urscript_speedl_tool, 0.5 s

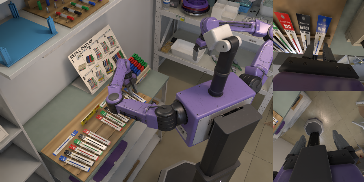R 373 968 1179, 0 100 0, 90 0 43, 94. L -35 1235 1132, 31 91 -29, 68 0 73, 32. Base. Camera 1265, -1 73 68, 100 1 0

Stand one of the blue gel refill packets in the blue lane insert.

speedl(in_tool([0.000, 0.000, 0.000, 0.00, 0.00, 0.00]), a=5) # right
rq_move(0) # right
speedl(in_tool([0.002, 0.000, 0.004, 0.00, 0.00, 0.00]), a=5) # left
rq_move(215) # left
set_base([0.000, 0.000, 0.000])
